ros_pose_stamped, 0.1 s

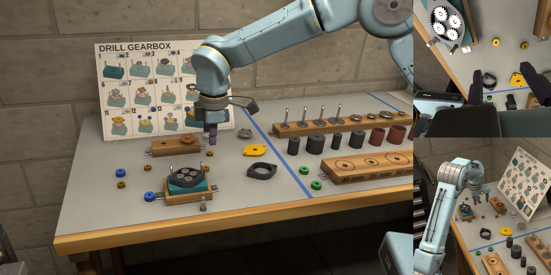R 604 -167 120, 0 0 -100, 38 -93 0, 57. Base. Camera 505 486 506, 15 -85 -50, -98 -18 1
pose: {position: {x: 0.6042, y: -0.1671, z: 0.1203}, orientation: {x: -0.982, y: -0.191, z: -0.002, w: 0.000}}
gripper: {position: 0.0568}
base: {forward: 0.0000, left: 0.0000, turn_left: 0.000}

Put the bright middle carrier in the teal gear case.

pose: {position: {x: 0.5817, y: -0.2302, z: 0.1070}, orientation: {x: -0.982, y: -0.191, z: -0.001, w: 0.000}}
